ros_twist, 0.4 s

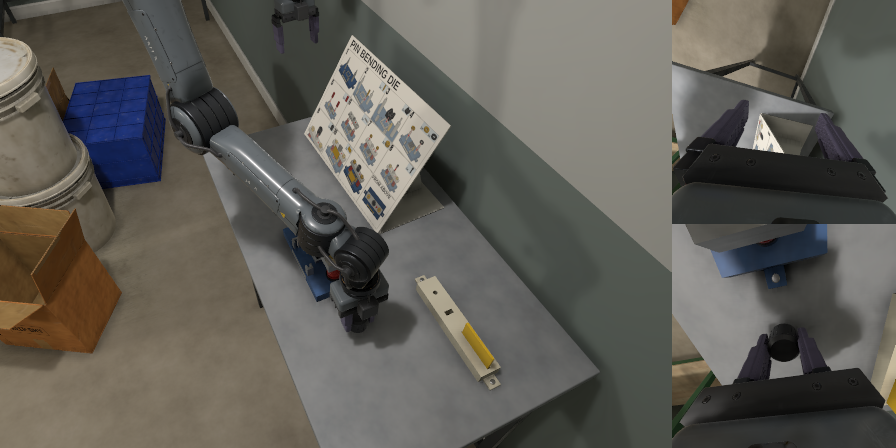R 379 -522 38, 0 0 -100, 91 42 0, 39. L 220 220 213, 0 0 -100, 84 54 0, 94. Base. Camera 349 -947 818, -2 65 -76, 100 2 -1

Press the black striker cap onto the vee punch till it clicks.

right_twist: {linear: {x: -0.024, y: 0.052, z: 0.186}, angular: {x: -0.01, y: 0.01, z: -0.54}}
right_gripper: {position: 0.029}
left_twist: {linear: {x: 0.000, y: 0.000, z: 0.000}, angular: {x: 0.00, y: 0.00, z: 0.00}}
left_gripper: {position: 0.094}
cmd_vel: {linear: {x: 0.000, y: 0.000}, angular: {z: 0.000}}
